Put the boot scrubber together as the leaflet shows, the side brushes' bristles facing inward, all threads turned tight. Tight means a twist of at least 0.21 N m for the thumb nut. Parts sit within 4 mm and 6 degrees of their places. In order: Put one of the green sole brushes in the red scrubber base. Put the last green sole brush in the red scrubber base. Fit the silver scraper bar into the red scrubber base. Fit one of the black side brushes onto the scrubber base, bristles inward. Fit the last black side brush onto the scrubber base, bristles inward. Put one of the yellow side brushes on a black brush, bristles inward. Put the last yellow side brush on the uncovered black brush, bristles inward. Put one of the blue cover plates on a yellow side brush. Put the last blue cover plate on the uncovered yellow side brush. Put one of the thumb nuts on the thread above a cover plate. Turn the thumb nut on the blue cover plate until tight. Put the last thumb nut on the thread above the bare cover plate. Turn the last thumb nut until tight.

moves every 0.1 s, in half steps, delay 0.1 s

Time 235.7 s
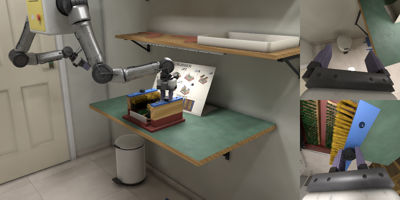C518 R520627624500600500591500458029e438588619 L384613785572565524531500405092e287582721

R500500502500532500500
R500500500500494500500
hold
hold
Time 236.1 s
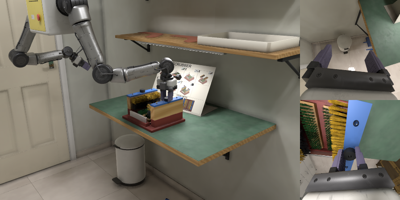C518 R520627624500600500586500450029e438589623 L384613785573565524531500405092e287582721

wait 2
R500500500500504500500
R500500500500512500500
R500500500500520500500
R500500500500522500500
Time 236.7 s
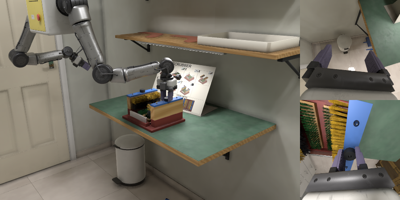C518 R520627624500600500585500448029e438589623 L384613785572565524531500405092e287582721

R500500500500524500500
R500500500500522500500
R500500500500516500500
hold
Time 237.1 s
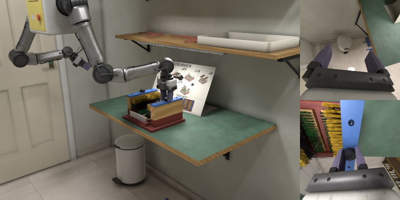C518 R520627624500600500577500436029e438589626 L384613785572565524531500405092e287582721

hold
R500500500500504500521
hold
hold
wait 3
